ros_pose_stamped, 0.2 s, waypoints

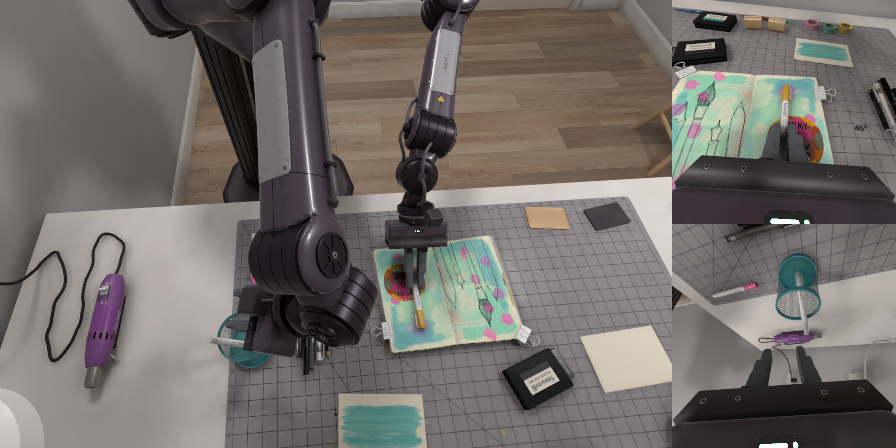R 466 -477 197, -62 -31 -72, 54 -84 -10, 34. L 626 -206 33, 53 -55 -65, -72 -70 0, 10. Camera 656 -494 718, -30 36 -88, 76 65 1
right_pose: {position: {x: 0.4659, y: -0.4770, z: 0.1974}, orientation: {x: 0.884, y: 0.278, z: -0.371, w: 0.061}}
right_gripper: {position: 0.0341}
left_pose: {position: {x: 0.6258, y: -0.2061, z: 0.0329}, orientation: {x: 0.837, y: -0.355, z: 0.384, w: 0.163}}
left_gripper: {position: 0.0101}

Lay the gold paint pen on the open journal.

right_pose: {position: {x: 0.4659, y: -0.4769, z: 0.1974}, orientation: {x: 0.884, y: 0.278, z: -0.371, w: 0.061}}
left_pose: {position: {x: 0.6258, y: -0.2057, z: 0.0319}, orientation: {x: 0.838, y: -0.355, z: 0.382, w: 0.162}}
left_gripper: {position: 0.0341}
